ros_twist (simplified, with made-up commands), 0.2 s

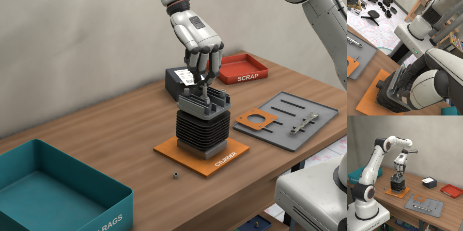R 553 166 206, 0 3 -100, -96 -29 -1, 1, tips 22 54 176, 34 77 178, 9 77 177, -14 58 84, -30 58 76. Base. Camera -661 964 904, 75 -44 -49, -49 -87 2

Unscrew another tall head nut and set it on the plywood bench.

twist: {linear: {x: -0.004, y: 0.004, z: 0.003}, angular: {x: -0.03, y: -0.02, z: 1.96}}
gripper: {position: 0.000}
thumb: {thumb_x: -0.001, thumb_y: 0.005, thumb_z: 0.000}
index: {index_x: 0.000, index_y: 0.000, index_z: 0.000}
middle: {middle_x: 0.000, middle_y: 0.000, middle_z: 0.000}
ring: {ring_x: 0.000, ring_y: 0.002, ring_z: -0.006}
little: {little_x: -0.003, little_y: 0.004, little_z: -0.010}
cmd_vel: {linear: {x: 0.000, y: 0.000}, angular: {z: 0.00}}
